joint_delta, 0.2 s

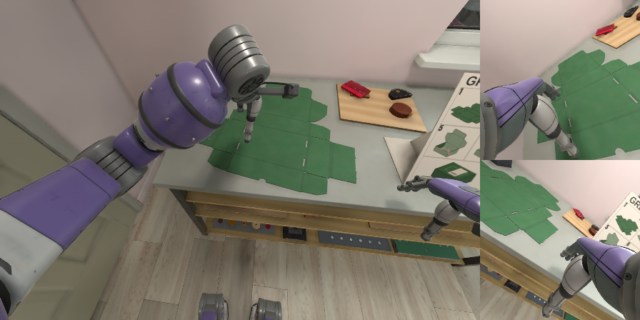R joints -12 49 36 131 51 -69 15, 347 -389 871, -3 1 -100, 100 -3 -3, 96, tips 15 -12 123, 21 106 124, 4 106 125, -13 107 122. L joints 78 16 -50 111 25 -107 53, 514 13 958, -4 1 -100, -100 5 4, 96, tips 15 12 123, 24 -105 124, 6 -106 125, -10 -40 66. Torso joints 422. Base. Head 5 55. Camera 161 7 1292, 57 5 -82, 9 -100 0

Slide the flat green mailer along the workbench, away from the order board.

R661592319455458472628500 L489544526438539589421500t500500500i499500500r500500500 B500500500 E499500
